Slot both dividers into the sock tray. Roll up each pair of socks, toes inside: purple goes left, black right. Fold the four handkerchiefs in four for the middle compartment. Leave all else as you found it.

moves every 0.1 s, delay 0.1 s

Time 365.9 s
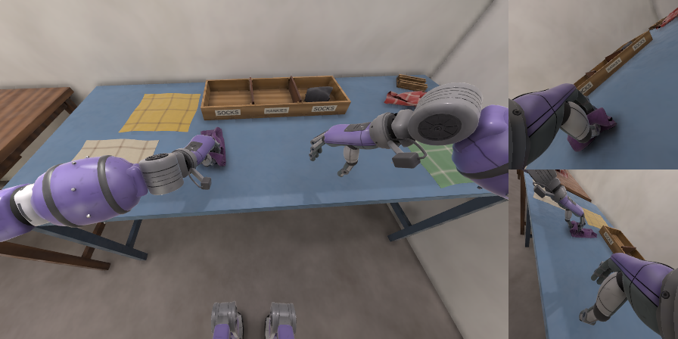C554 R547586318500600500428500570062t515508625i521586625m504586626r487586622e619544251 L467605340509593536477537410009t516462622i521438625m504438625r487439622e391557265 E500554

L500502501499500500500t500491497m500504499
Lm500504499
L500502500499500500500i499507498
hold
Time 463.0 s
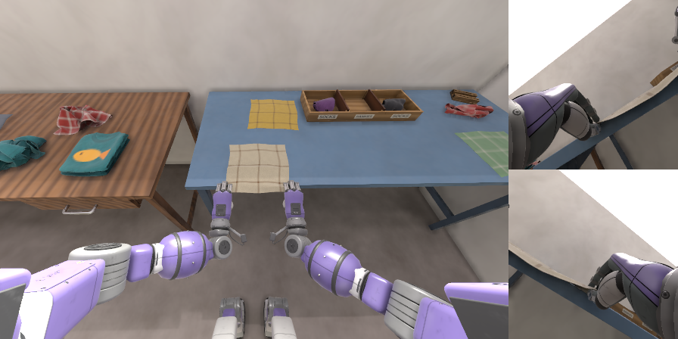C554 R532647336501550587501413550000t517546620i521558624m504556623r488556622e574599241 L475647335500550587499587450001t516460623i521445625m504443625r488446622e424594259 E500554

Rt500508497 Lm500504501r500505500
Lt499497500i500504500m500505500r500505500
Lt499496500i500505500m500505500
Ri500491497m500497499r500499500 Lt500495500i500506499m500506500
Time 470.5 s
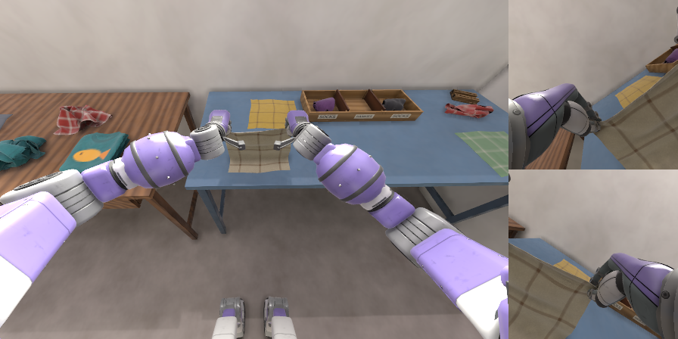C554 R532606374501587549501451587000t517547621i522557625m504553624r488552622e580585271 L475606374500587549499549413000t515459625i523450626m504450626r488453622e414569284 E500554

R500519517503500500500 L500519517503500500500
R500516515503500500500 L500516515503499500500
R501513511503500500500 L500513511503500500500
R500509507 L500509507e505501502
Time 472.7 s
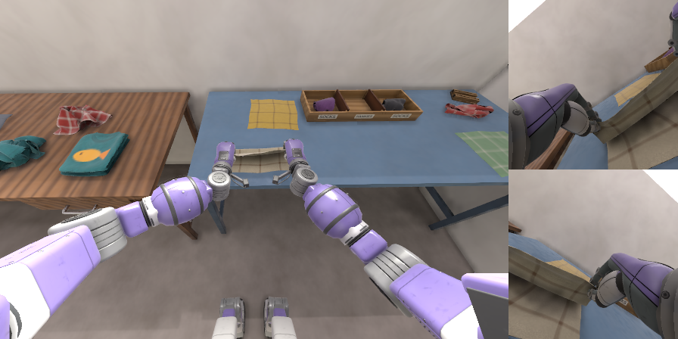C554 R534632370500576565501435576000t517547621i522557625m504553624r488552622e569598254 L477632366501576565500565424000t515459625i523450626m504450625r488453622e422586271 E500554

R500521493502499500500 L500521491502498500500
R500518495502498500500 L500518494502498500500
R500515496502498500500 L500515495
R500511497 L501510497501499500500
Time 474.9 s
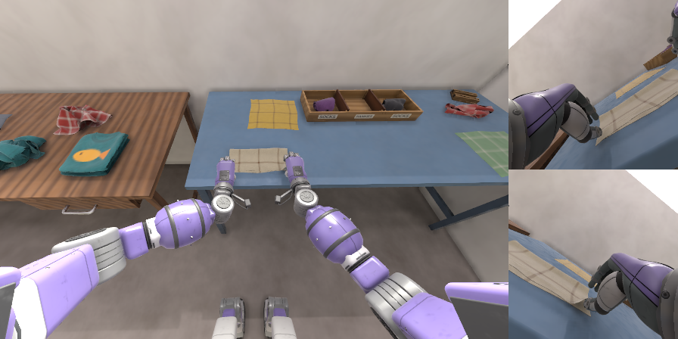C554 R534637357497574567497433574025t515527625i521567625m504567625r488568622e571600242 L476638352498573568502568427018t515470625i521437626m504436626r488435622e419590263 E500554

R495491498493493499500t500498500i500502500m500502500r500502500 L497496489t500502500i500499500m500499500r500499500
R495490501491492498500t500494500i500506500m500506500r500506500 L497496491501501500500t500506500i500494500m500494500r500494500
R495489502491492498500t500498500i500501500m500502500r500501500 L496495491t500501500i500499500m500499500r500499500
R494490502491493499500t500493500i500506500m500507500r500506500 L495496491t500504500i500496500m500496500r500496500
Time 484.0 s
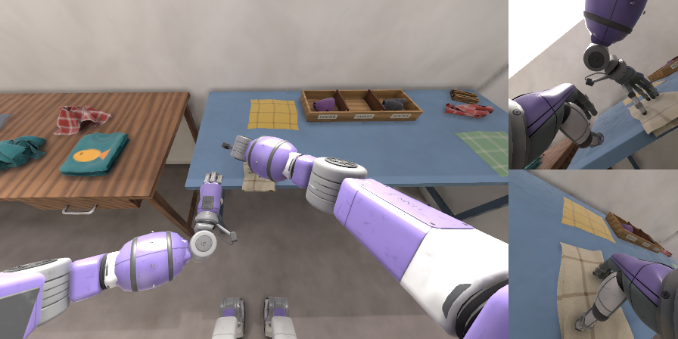C554 R504645366500600501558499582091t517496625i521602625m504602625r487603622e539571294 L469631330500564577499577436036t515479625i521427626m504427626r487427622e405587251 E500554

R501495498501499499500t498501500i500499500m499497500r500499500 L501500501t500501500i500499500m500499500r500499500
R501487496502497498500t498501501m500496500r500497500 L503500501t500502500m500498500r500498500
R502480495504495497500t499504501m500499500r500495500 L505500500
R504478493506493496500t500501500i500498500m500498500r500498500 L506501500i500499500
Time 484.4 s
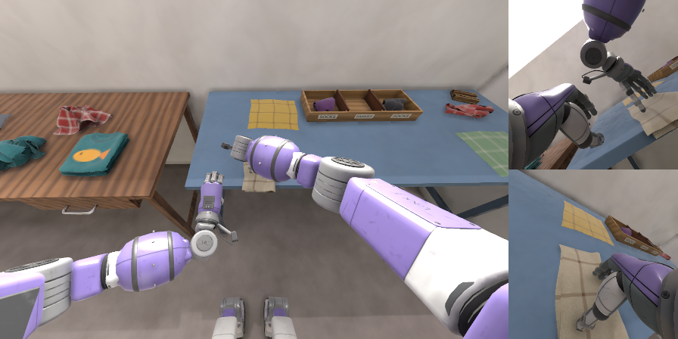C554 R504640365503600505554495584088t515497625i521601626m504599625r487600622e545570294 L470631330500564577499577436039t515480624i521426626m504426626r487425622e406587251 E500554

R506484490508490496500t500499500i500499500m500499500r500495500 L505501500500501500500
R508492487509488497500t500504501i500496501m500497500 L505501500500502500500t501501500i500499500
R509496485508487497500t500502499i500496500m500496500 L505501500500502500500
R508496485508487497500t500500499m500495500r500497500e530499495 L505501500t500501500i500499500m500499500r500499500
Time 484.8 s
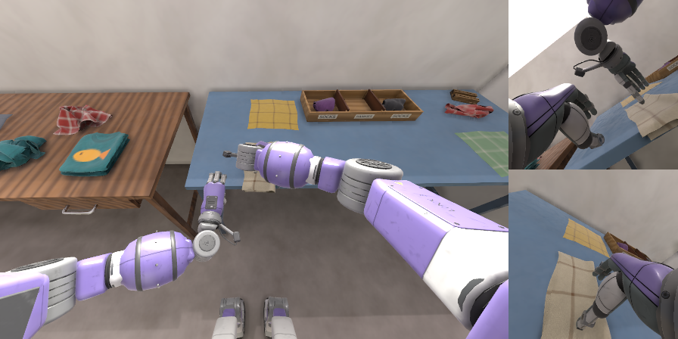C554 R507635360506598518538481590081t515501626i521597626m504597625r487595622e559571293 L472631330502564577498577436040t515481624i521425626m504425626r487425622e407588251 E500554

R508496486509488498500t500499499m500495500r500497500e528498495 L505501500500502500500t500501500
R509497487509488498500t500502499i500497499m500495500r500495500 L505501499t500501500
R509497486508487497500t500504500m500496500 L504502500500502500500
R508496486508487497500t500504500i500496500m500495500r500495500 L505502500t500501500i500499500m500499500r500499500
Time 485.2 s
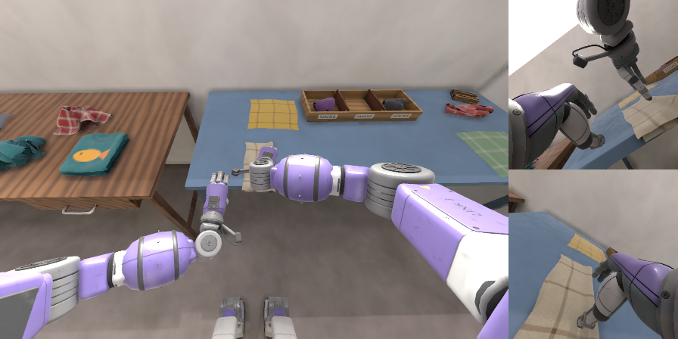C554 R511633355505595531522468592076t515501624i521593625m504591625r488591621e568571291 L474631330503564577497577436042t515482624i521425626m504425626r487424622e408588252 E500554

R508497485509487498500t500505500i500494500r500497500 L505502500500502500500
R508500486509488498500i500494500m500496500r500496500 L506502500500502499500t500501500
R506504485511490501500t500504500i500495500r500498500e518502489 L510504501501504498500t500501500
R505507484512492504500t500503500r500497500 L515506502501506497500t500501500i500499500m500499500r500499500
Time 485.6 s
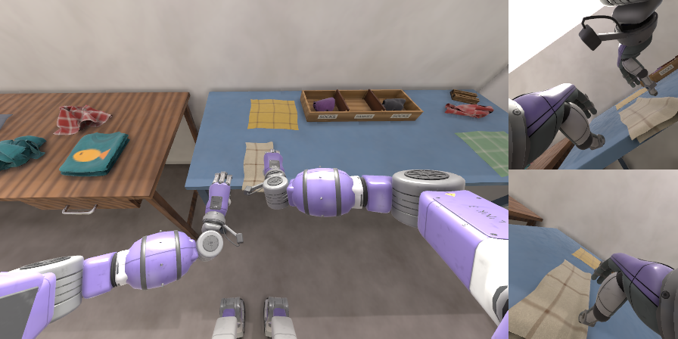C554 R514632349501589545504455589065t515506624i521587625m504586625r488586621e579571286 L477632330507564577495577436044t515482624i521424626m504424626r487423622e409589252 E500554

R505509483512492505500t500510500i500494500m500496500 L516507503501506497500t500501500
R503510483512492505500t500504500i500496500r500497500 L516507503501506496500t500501500r500499500
R503510483513492505500t500503500m500498500 L516508503501506496500t500501500
R504511483513492505500t500508500i500494500m500496500r500497500 L516509503501506497500t500501500i500499500m500499500r500499500
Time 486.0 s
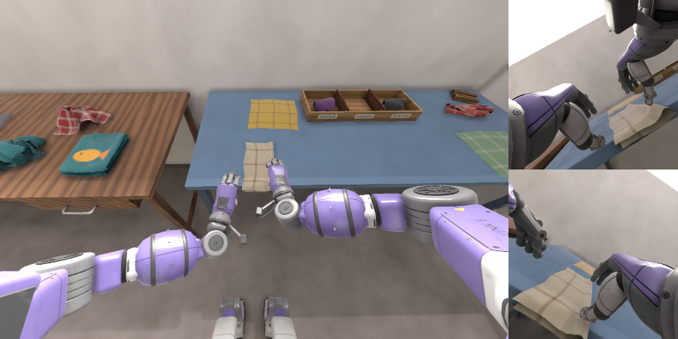C554 R515636341487577562496437578054t515513624i521581625m504582625r488583621e585575278 L485636331518562577493579438046t515483624i521423626m504423626r487422622e413591254 E500554

R504511484513492505500t500501500i500499500m500499500 L516508503501506497500t500501500e510501509
R503511484513492505500t500506500i500496500m500497500r500497500 L516508503501507496500t500502500i500498500r500499500
R503512486513492504500t500498500i500501500 L514510503502506496500t500501500r500499500
R502515488513493504500t500497500i500501500m500499500r499500500e489513494 L511513502504504497500t500502500i500498500m500498500r500498500
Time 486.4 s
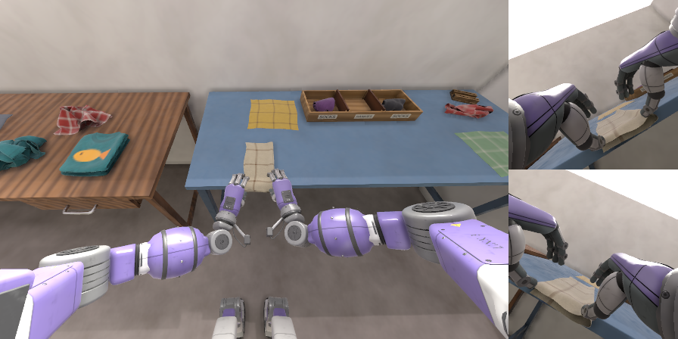C554 R516640335474563574492423563046t515518625i521578625m504579625r488580622e585580272 L492640333529559576492580441048t515485624i521421626m504422626r487421622e418592258 E500554

R501518493514496502500i500502500m500501500r500501500 L507517502509503499500
R500522498516499501500t500497500i500502500m500502500 L502522502514501500500t500502500r500498500
R500523504515500500500r500501500 L500523504515500500500i500499500
R500520508514500500500t500501500i500499500m500499500r500499500 L501521508514500500500t500499500i500501500m500501500r500501500
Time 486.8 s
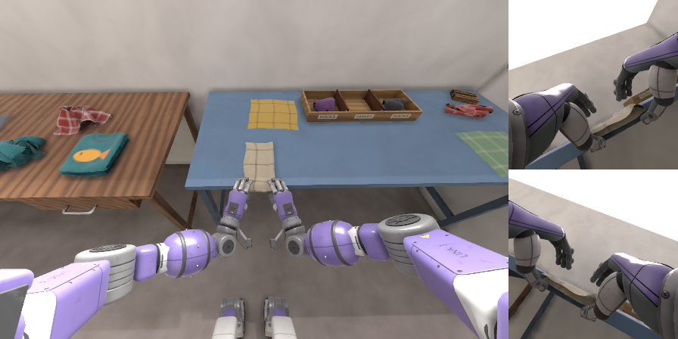C554 R516649334469544585492410543052t515513625i521580625m504581625r487581621e572590269 L495648334532543585492590457051t515487624i521420626m504420626r487419622e432597259 E500554

R501512512510501500500t500506500i500496500m500498500 L500512511510500500500
R501506512507501499500t500503500i500498500r500498500 L499506512506500500500t500497500i500503500m500504500r500503500
R501502508t500502500i500499500r500494500 L498503508503499501500t500496499m500502499r500503500
Rt500508499i500495500m500497500r500493500 Lt501491499i500505499m500503499r500505500
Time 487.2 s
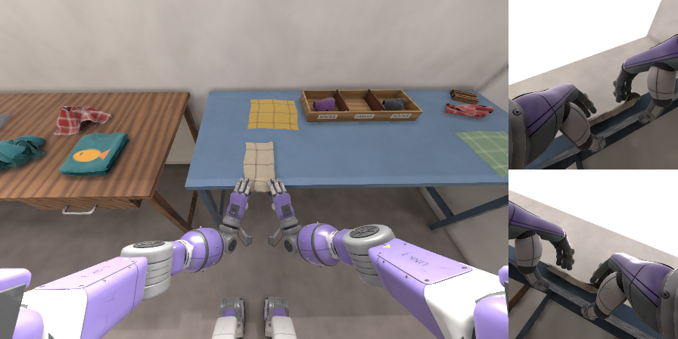C554 R516651338470534589491406533046t515517625i521578625m504579625r487578622e560594267 L495651339532533589492594468046t515484624i521423626m504423626r487422622e446598261 E500554

R500502501t500503500i500496500m500495500r500496500 L500502500t500496500m500503500
Rt500502500i500498500m500499500r500497500 Lt500497500i500504499m500502500
R500501500500500500500t500509498i500495499m500496499r500496500 Lt500491498i500507499m500504499
Rt500499500i500499500m500498500r500501500 Lt500499500i500500501m500501500
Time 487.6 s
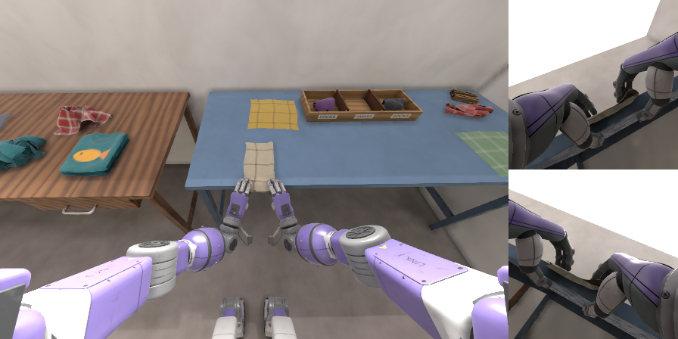C554 R516652338470534589492406533036t515523624i521573625m504575625r487572622e559595267 L495651339531533589491594468035t515477624i521429625m504426625r487426622e447598261 E500554

Rr500502500 Lt500503501i500498501
Rt500496501m500499501r500501500 Lt500504501i500498500r500502500
Rm500499500 Lm500501500
L500501500r500501500
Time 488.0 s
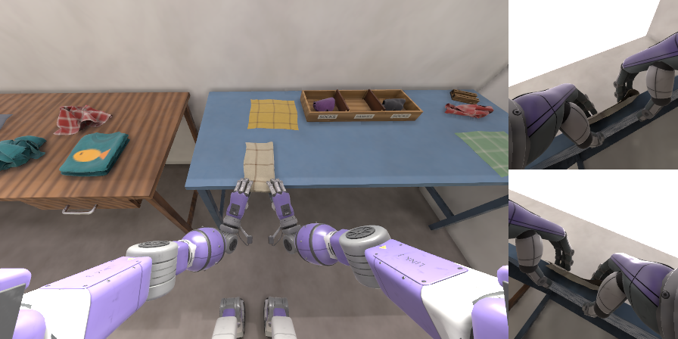C554 R516652338470534589491406533037t515521624i521573625m504573626r487573622e559595267 L495651339531533589491594468037t515479624i521428625m504427625r487427622e447598261 E500554

hold
hold
hold
R501499500497500500500t500502500i500499500r500496500 L500499500497500500500i500498500r500502500
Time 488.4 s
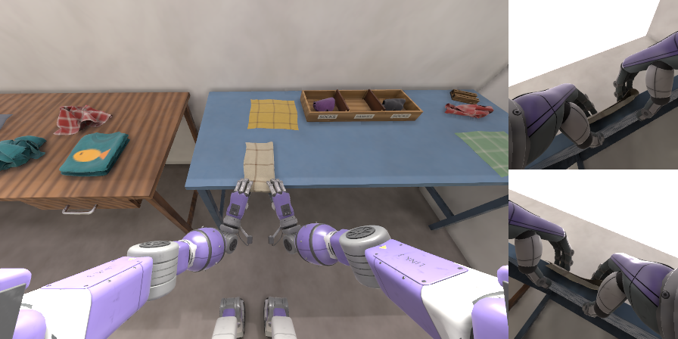C554 R516652338470534589491406533036t515521624i521573625m504573625r487573622e559595267 L495652339531533589491594468036t515479624i521428625m504427625r487427622e447598261 E500554

R501497500495500501500t500508499i500496500m500498500r500495500 L500497499494500500500t500495499i500501500m500501499r500504500
R500495501494500501500t500504500m500495500r500497500 L499495499494500499500t500499500i500501500m500502500r500502500
R500494500494500500500t500504499m500498499r500497500 L500495499494500499500t500496500i500503500m500504500r500504500
R500495499495500500500t500500501i500498500m500498500 L500495499494500500500i500503501
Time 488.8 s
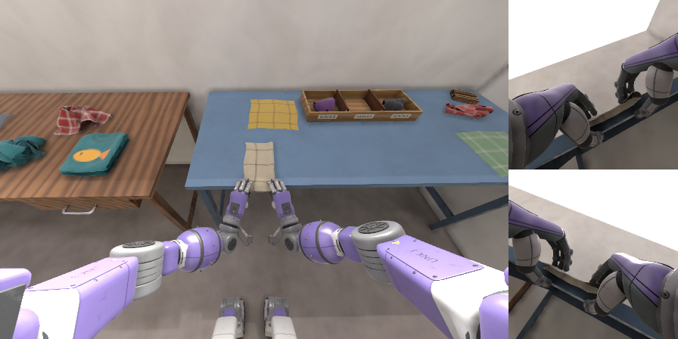C554 R516650338470541586492409541028t515527624i521569625m504569625r487568622e567591269 L495650338531541586492591459032t515476624i521429625m504430625r487431622e438597261 E500554

R500495499495500500500t500503500i500495500m500495500r500497500 L500495498495501500500m500504500r500505500
R500495498496499500500m500496500 L500495497497501500500t500497500i500504500m500504500r500503500
R500496498t500504500i500495500m500495500r500496500 L500496498i500506500m500504501r500504500
R500497498t500504499i500498499m500499500r500495500 L500497498499500500500t500497501i500506500m500504501
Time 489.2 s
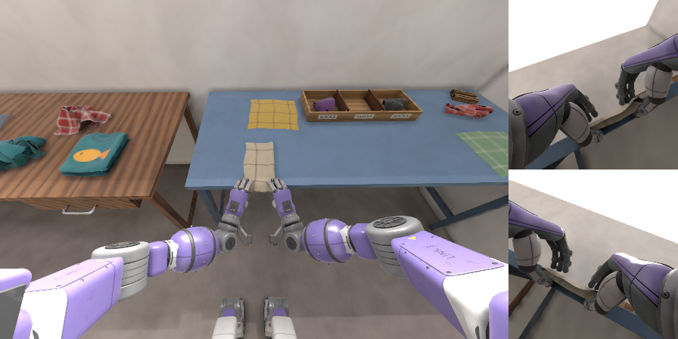C554 R516649337470546583492412546020t515529624i521564625m504565625r487565622e572589270 L495649337532546583492589455024t515473624i521434625m504435625r487436622e432596261 E500554

R500497498t501511497i500494498m500497499r500495500 L500497498t500497500i500505500m500505500r500504500
R500497498t501518494i499491497m500495498r500496500 L500497498t500496500i500504499
R500497498t501516494i499491497 L500498498t500495500i500505500m500504500r500503500
R501498498t501510496 L500498498m500503500r500502500
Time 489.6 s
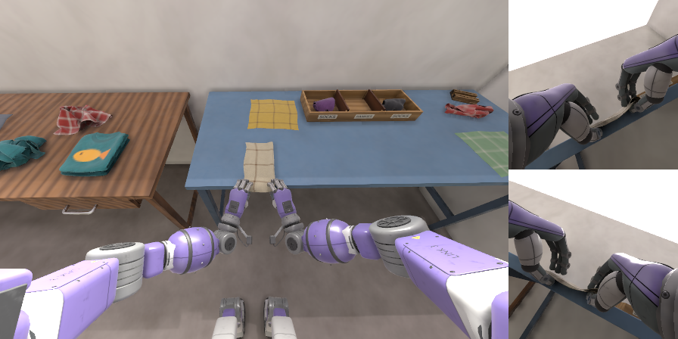C554 R516647337469546583492411546001t516543620i520557623m504560623r487559622e574588270 L495647336532546583492588454014t516468624i521440625m504440625r487440622e430596260 E500554

R500498498499500500500t501507498i500495499m500498500r500499500 L500498499t499496500i500504500m500504500r500503500
Rr500499500 L500498499499500500500t500498499i500501499m500502499r500505500
R500498499499500500500t501507498i500493499m500498500r500498500 L500498499t500493498i500504499m500503499r500507500
Rt501509497i500492498m500497500r500498500 L500499499t500496500i500504500m500505500r500504500
